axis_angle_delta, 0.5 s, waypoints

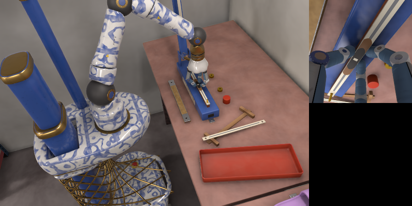R 492 47 850, 0 0 -100, 100 -9 0, 19, tips 0 -18 146, 15 9 146, -15 9 146. Camera 130 -788 1662, 11 70 -71, 94 -30 -15

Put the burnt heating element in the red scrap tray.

position: 0.0 0.0 3.9; gripper: 0.4; thumb: 0.0 0.6 -0.2; index: -0.3 -0.4 -0.2; middle: 0.3 -0.4 -0.2
